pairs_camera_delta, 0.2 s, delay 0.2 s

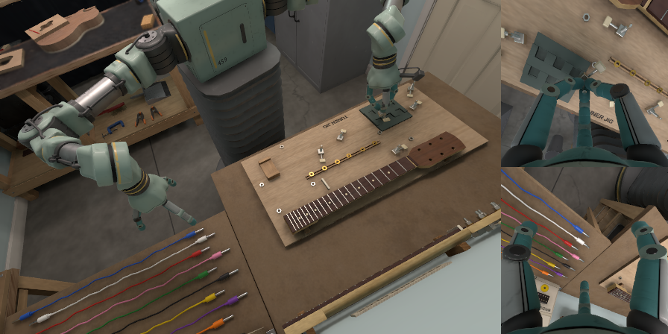R -224 116 651, 17 52 84, 83 -53 17, 142, tips 0 -82 147, 71 41 147, -71 41 147. L 438 -201 791, 34 66 67, -14 74 -65, 3, tips 0 9 146, 8 -5 146, -9 -5 146. Base. Camera 739, -16 -52 -84

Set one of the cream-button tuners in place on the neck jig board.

R: position x=+0 y=+0 z=+0 | L: position x=+57 y=-12 z=+40 rotation rx=-5.1 ry=-6.4 rz=-15.7 grip=-3 thumb thumb_x=+0 thumb_y=-6 thumb_z=-3 index index_x=-6 index_y=+6 index_z=-4 middle middle_x=+8 middle_y=+3 middle_z=-4 | base forward=+0 left=+0 turn_left=+0.0
